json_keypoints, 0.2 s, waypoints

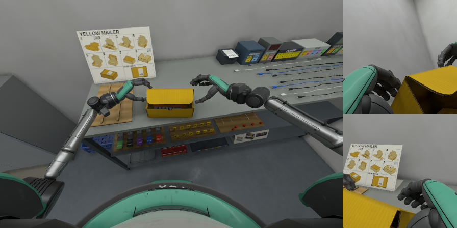R 478 -107 1016, 15 71 -69, 91 17 37, 75, tips 15 2 124, 21 92 125, 4 92 125, -12 93 121, -27 91 109. L 515 116 976, 24 -84 -49, -51 32 -79, 46, tips 15 -16 124, 21 -77 125, 4 -77 125, -12 -77 121, -27 -79 109. Base. Head 0 50. Camera 102 0 1360, 59 0 -80, 0 -100 0
{"right": {"points": [460.1, -192.1, 1098.4, 434.2, -114.8, 998.4, 520.9, -98.6, 1033.5], "thumb": [14.6, 1.7, 124.2], "index": [21.5, 91.7, 125.3], "middle": [4.1, 91.6, 125.4], "ring": [-12.5, 92.5, 121.4], "little": [-27.1, 90.5, 108.7]}, "left": {"points": [486.3, 215.8, 1035.5, 498.2, 126.1, 950.1, 531.9, 105.0, 1002.3], "thumb": [15.0, -16.5, 124.3], "index": [21.0, -77.3, 125.2], "middle": [4.1, -76.8, 125.0], "ring": [-12.3, -77.3, 121.4], "little": [-27.3, -78.9, 109.5]}, "base": [0.0, 0.0, 0.000], "head": [-0.001, 0.874]}

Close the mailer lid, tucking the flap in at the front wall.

{"right": {"points": [465.2, -162.9, 1112.7, 434.0, -90.7, 1010.3, 525.4, -79.0, 1035.1], "thumb": [14.9, 1.0, 123.8], "index": [21.4, 91.3, 125.5], "middle": [4.2, 91.8, 125.4], "ring": [-12.4, 92.0, 121.4], "little": [-27.8, 93.2, 107.9]}, "left": {"points": [485.9, 215.8, 1035.1, 498.5, 125.7, 950.7, 531.0, 105.4, 1001.0], "thumb": [16.0, -16.6, 124.3], "index": [21.0, -74.5, 124.6], "middle": [4.2, -76.9, 125.0], "ring": [-12.3, -77.4, 121.3], "little": [-27.4, -79.0, 109.5]}, "base": [0.0, 0.2, -0.001], "head": [0.001, 0.873]}
